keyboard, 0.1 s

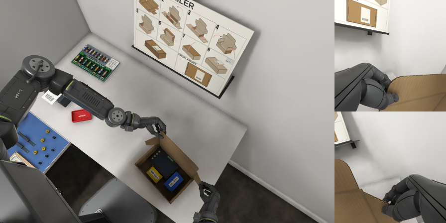R 140 920 50, -41 58 71, 87 0 50, 0, tips 14 34 104, 23 44 105, 4 44 105, -10 43 102, -23 42 92. L -19 858 237, 56 57 -60, -73 1 -68, 0, tips 14 -35 104, 20 -45 105, 4 -44 105, -11 -43 102, -24 -42 92. Base. Camera 1112, 0 93 37, 100 0 0

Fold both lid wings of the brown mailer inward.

R> a1 index 0 -1 -1
